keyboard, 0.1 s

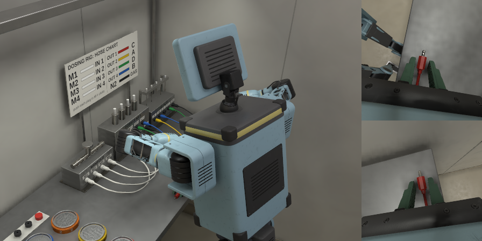R 343 1197 1912, 25 86 44, 87 0 -49, 27. L 40 1198 1361, -24 87 -44, -88 0 48, 27. Base. Camera 1218, 2 51 86, 100 -4 0

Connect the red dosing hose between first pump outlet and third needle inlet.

R> f1 L> f1
